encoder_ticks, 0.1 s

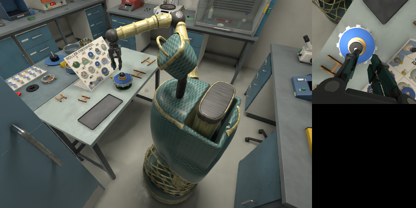R joints 137 38 58 109 -53 -79 116, 655 -120 170, -3 6 -100, 86 52 1, 32. Torso joints 464. Base. Camera -162 536 837, 38 -56 -74, -82 -57 2
3602,2482,2711,3285,1442,1154,3365,32,464,0,0,2048

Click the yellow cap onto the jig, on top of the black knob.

3548,2472,2730,3220,1442,1137,3226,32,464,0,0,2048
